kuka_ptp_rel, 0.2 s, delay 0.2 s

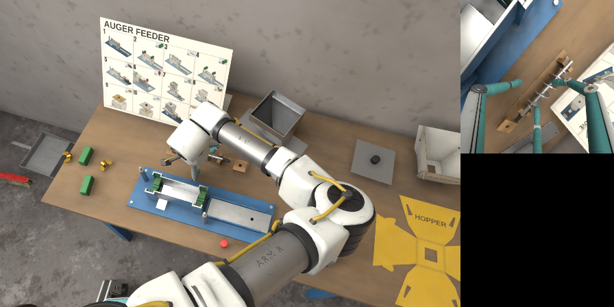R joints 59 62 -81 104 -127 63 -123, 525 -288 38, 34 -4 -94, 93 -11 34, 74, tips 0 -44 200, 37 21 199, -38 22 200. Torso joints 451. Base. Camera 72 -327 933, 46 -6 -89, -5 -100 4

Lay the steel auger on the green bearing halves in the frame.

PTP_REL {A1 0.00, A2 -0.02, A3 0.00, A4 -0.05, A5 0.03, A6 -0.02, A7 -0.04}
GRIP(47.8)
SET_index({index_x -9.0, index_y -4.1, index_z 0.8})
SET_middle({middle_x 8.4, middle_y -2.4, middle_z 0.9})
